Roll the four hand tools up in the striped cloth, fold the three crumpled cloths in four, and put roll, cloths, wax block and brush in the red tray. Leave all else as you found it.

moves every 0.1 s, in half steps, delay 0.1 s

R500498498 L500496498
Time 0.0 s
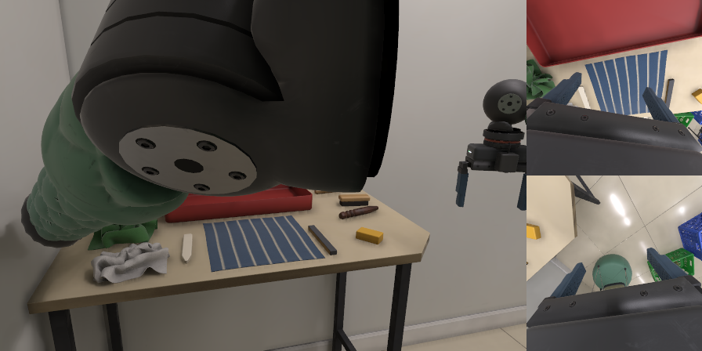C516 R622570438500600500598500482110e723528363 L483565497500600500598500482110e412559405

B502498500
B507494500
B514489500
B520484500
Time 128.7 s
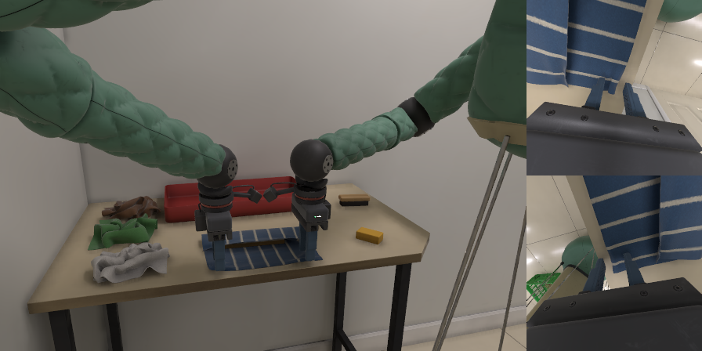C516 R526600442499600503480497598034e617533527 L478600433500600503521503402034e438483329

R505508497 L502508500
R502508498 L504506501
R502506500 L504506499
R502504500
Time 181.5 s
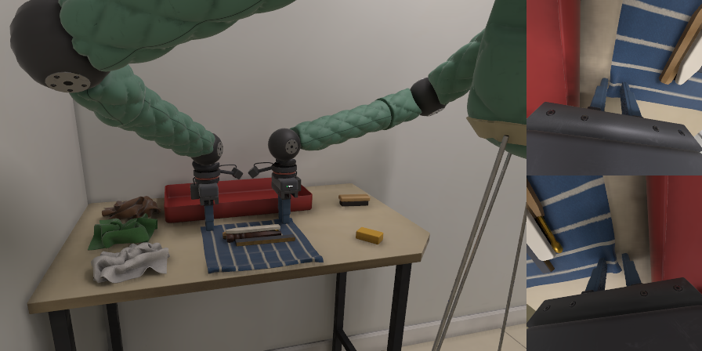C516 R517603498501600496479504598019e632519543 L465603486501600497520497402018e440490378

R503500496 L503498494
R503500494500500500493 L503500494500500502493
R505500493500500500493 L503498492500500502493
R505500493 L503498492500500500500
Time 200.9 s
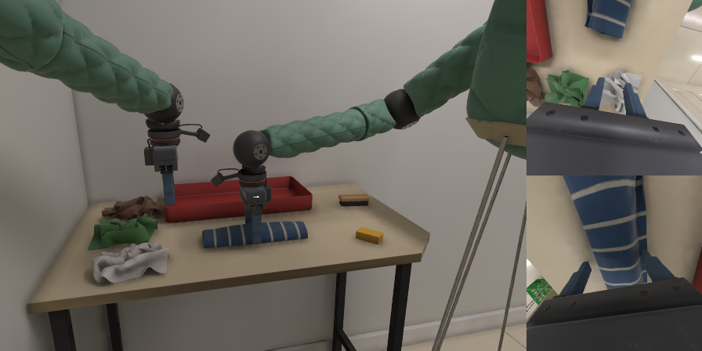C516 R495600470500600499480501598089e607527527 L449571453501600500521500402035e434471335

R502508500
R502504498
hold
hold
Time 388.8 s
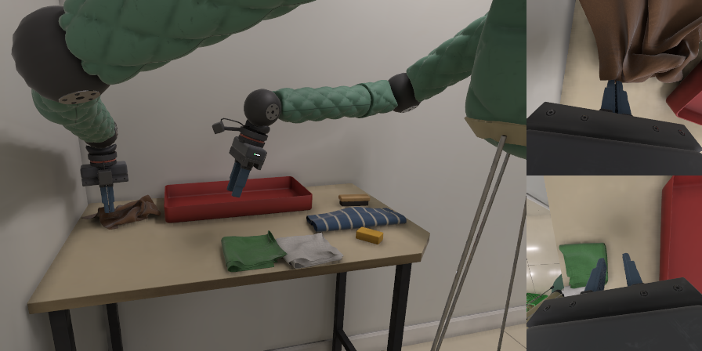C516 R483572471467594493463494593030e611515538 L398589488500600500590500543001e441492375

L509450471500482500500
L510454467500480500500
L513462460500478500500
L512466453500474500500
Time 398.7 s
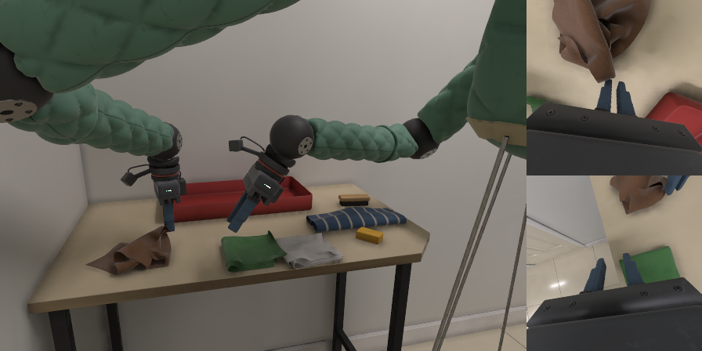C516 R485577430444582488486505599032e615546513 L444593464500600500463500593009e440495345

hold
hold
hold
L502496500500500502509
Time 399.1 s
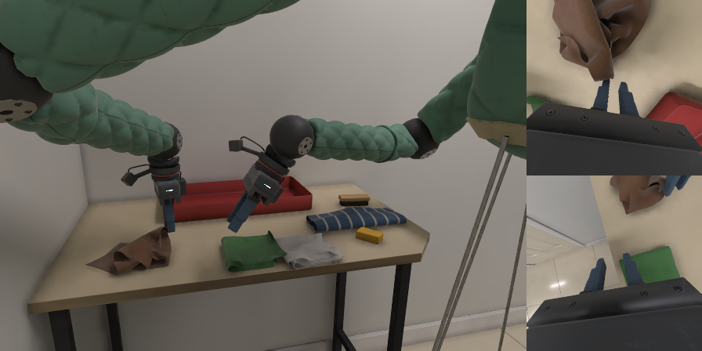C516 R485576430444582488486505599032e615546513 L444593464500600500463500593018e440495344

hold
hold
hold
L502490498
L502478498
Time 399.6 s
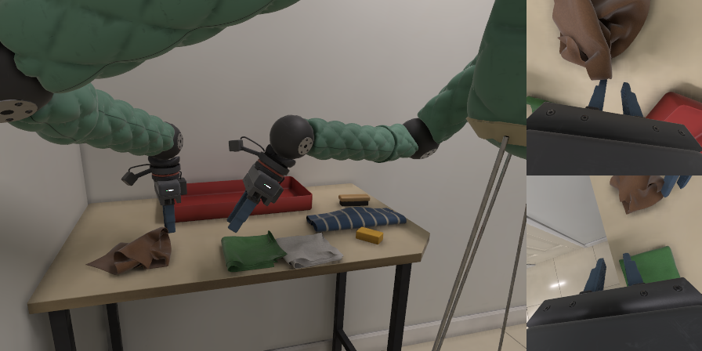C516 R485577430444582488486505599032e615546513 L444593464500600500463500593027e440495344

L504464501
L504450501
L498446498
L489448494500504500500
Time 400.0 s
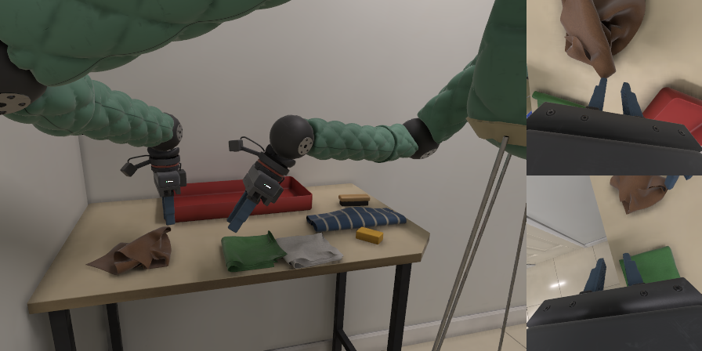C516 R485576430444582488486505599032e615546513 L444585464500600501463499593027e439491342

L475456489498508500500
L460462485500512500500
L454468484500516500500e495480493
L453468481500516500500e495480493
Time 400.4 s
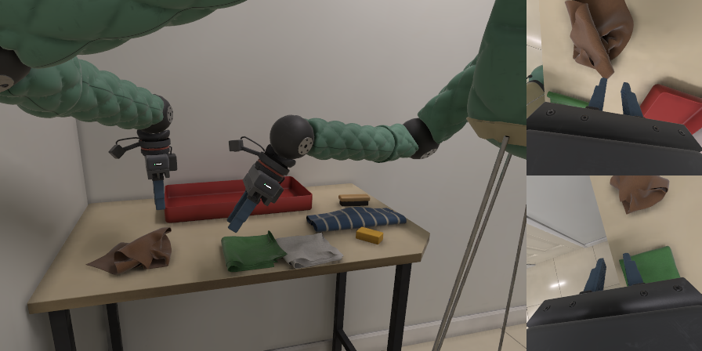C516 R485577430444582488486505599032e615546513 L437576461500600500470499595027e437486338

L451470481500512500500e497486493
L453478481500510500500e497488495
L453488481
L454498484500502500500
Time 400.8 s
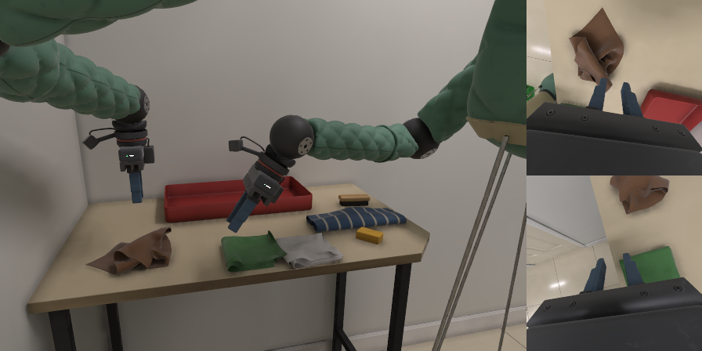C516 R485577430444582488486505599032e615546513 L426572457500600500479500598027e437482335

L456504486
L454506484
L454504484
L456504484
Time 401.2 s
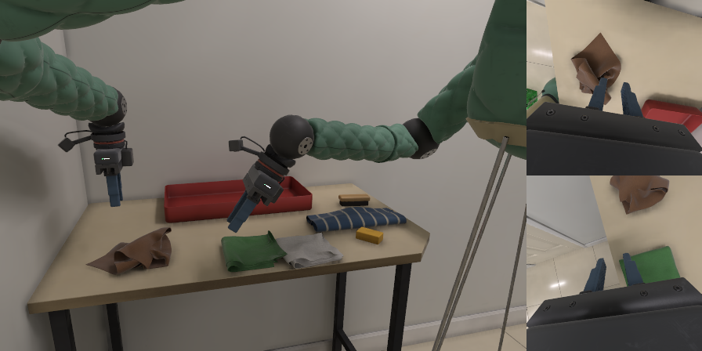C516 R485577430444582488486505599032e615546513 L415573453500600500479500598027e437482333

L460504485
L470502488
L483500493
hold
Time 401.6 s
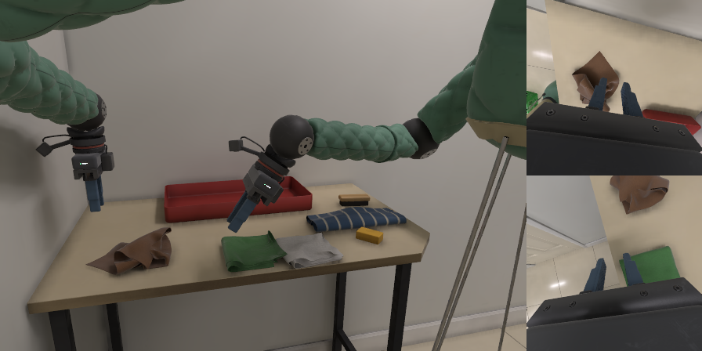C516 R485577430444582488486505599032e615546513 L407574451500600500479500598027e437482332

hold
hold
hold
L507522485
L511550472e504516501
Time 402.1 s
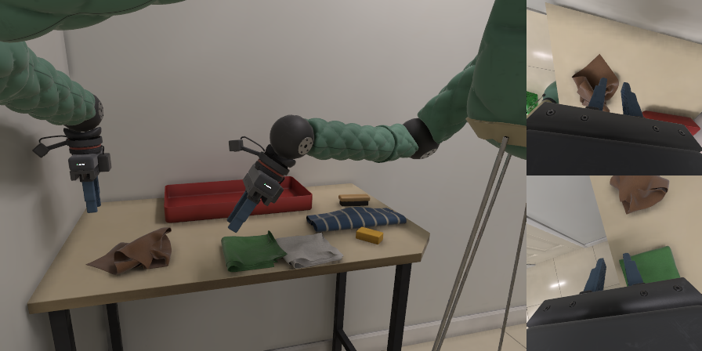C516 R485576430444582488486505599032e615546513 L406575450500600501479499598027e437483332

Re491492503 L512562466
L512558468500500500497
L514560466500500500497
L514556468
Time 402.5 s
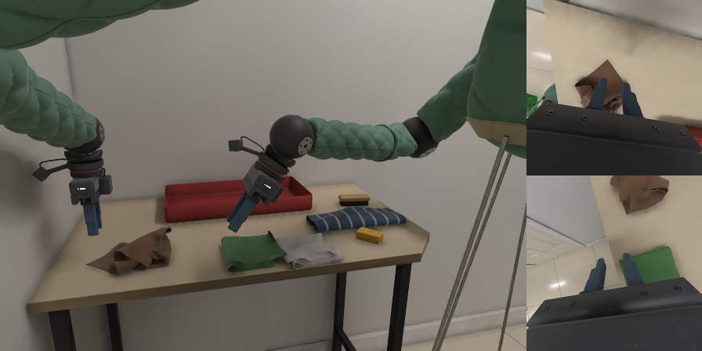C516 R485577430444582488486505599032e614545514 L409589443500600500479500598027e439486329

L510544479
L505528495
L504526501
L502522500
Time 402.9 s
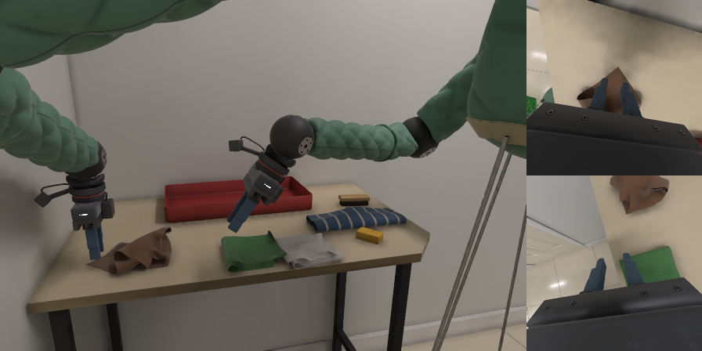C516 R485576430444582488486505599032e615545514 L410599440500600500479500598024e440490329

L502514498
L504506499
L504502501
L502500500
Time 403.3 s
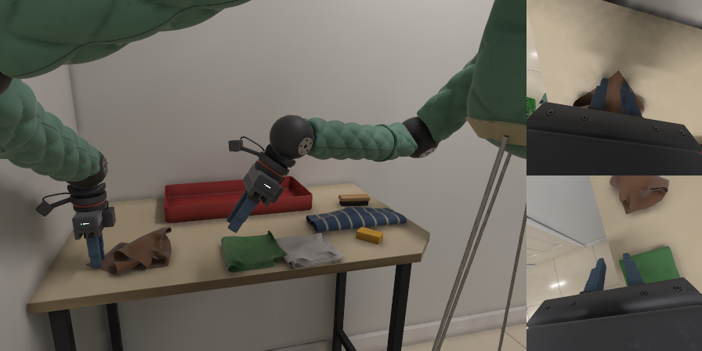C516 R485577430444582488486505599032e614545514 L410603439500600500479500598024e440491329

hold
L502500500500500500497
hold
hold
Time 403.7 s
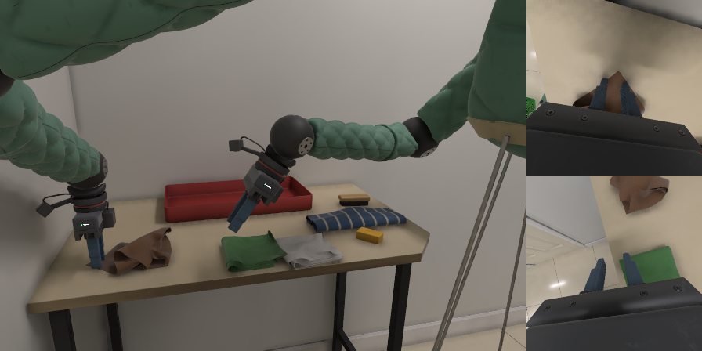C516 R485576430444582488486505599032e614545514 L410603440500600500479500598021e440491330

hold
L504500501500500502497
hold
hold
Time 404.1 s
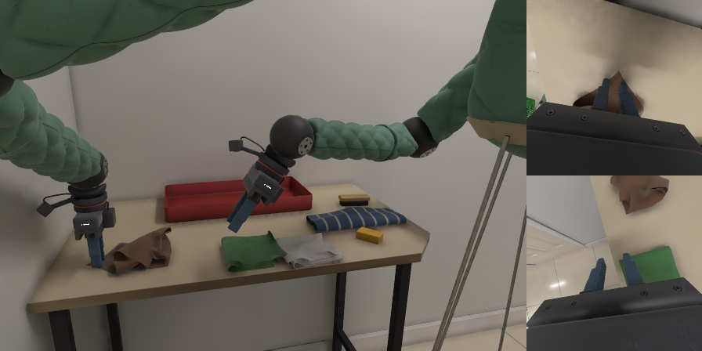C516 R485577430444582488486505599032e614545514 L410603440500600500479500598018e440491330

L504500501
L504500501500500500497
L504500503500500500496
hold
hold
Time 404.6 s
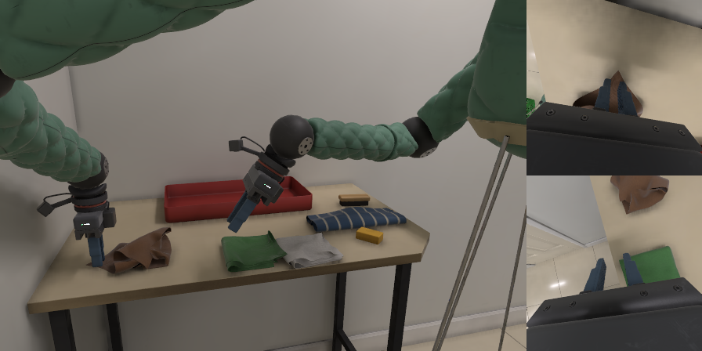C516 R485576430444582488486505599032e614545514 L410603440500600500479500598014e440491330

L502500500500500500497
hold
L502500500500500500494
L502500502500500500494
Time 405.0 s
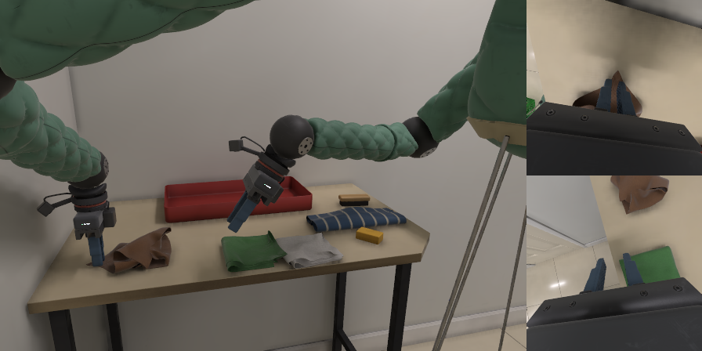C516 R485576430444582488486505599032e614545514 L410603440500600500479500598002e440491330

L502500502
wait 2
L504500501
L504498501
L504488501
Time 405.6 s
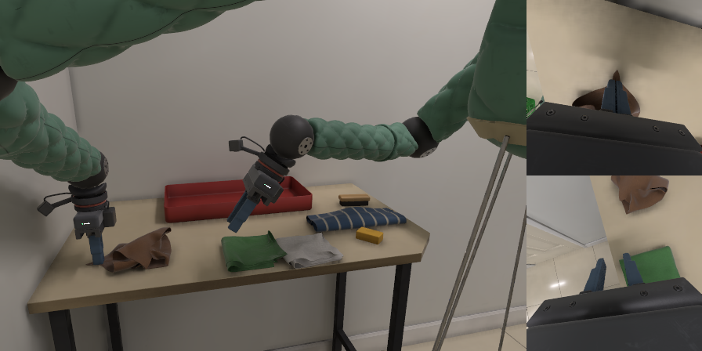C516 R485577430444582488486505599032e614545514 L410603441500600500479500598001e440491331

L504478501
L504470501
L506468501e494488509
L506470501e497492508
